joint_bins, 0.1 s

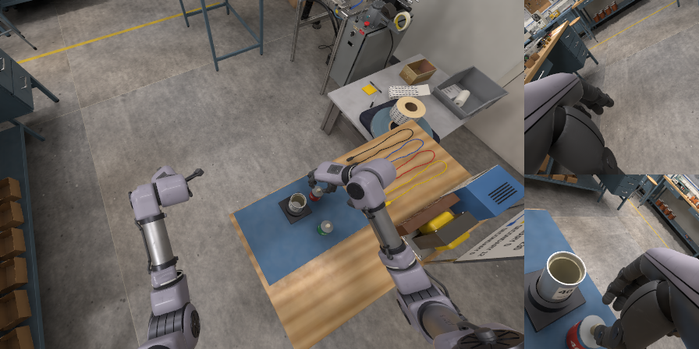R joints -4 24 120 42 -81 -25, 428 -289 129, 0 0 -100, 77 64 -1, 26, tips 15 26 124, 22 67 125, 5 68 125, -11 40 66, -27 38 60. L joints 17 -4 96 159 76 -149, 587 178 124, 8 -2 -100, -85 -52 -6, 96, tips 15 12 123, 26 -105 124, 5 -106 125, -16 -106 122, -40 -102 103. Torso joints 595. Base. Camera 218 -18 826, 41 -12 -90, -29 -96 0

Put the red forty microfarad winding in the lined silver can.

128 130 126 130 130 127 65 128 127 129 128 128 128 128 128 128 128 128 128 128 128 128 128 128 128 128 128 128 255 128 128 128 128 128 128 128 128 128 128 128 128 128 128 128 128 128 128 128
